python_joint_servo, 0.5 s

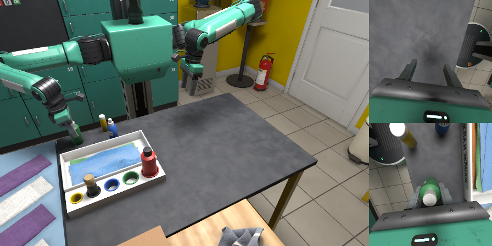R joints 100 89 -98 125 -81 85 -54, 412 -414 64, 0 18 -98, 100 0 0, 41. L joints 122 33 -108 113 -63 71 -17, 491 68 183, 1 -17 -98, -100 0 -1, 66. Torso joints 502. Base. Camera 1254 -341 667, -70 36 -61, 45 89 1
right.servo_j([1.742, 1.554, -1.717, 2.178, -1.413, 1.486, -0.950])
right.gripper.move(0.041)
left.servo_j([2.134, 0.578, -1.887, 1.977, -1.098, 1.234, -0.295])
left.gripper.move(0.066)
torso.move(0.502)
base.move(0.000, 0.000, 0.000)

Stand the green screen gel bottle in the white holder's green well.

right.servo_j([1.786, 1.527, -1.643, 2.153, -1.344, 1.579, -0.930])
right.gripper.move(0.037)
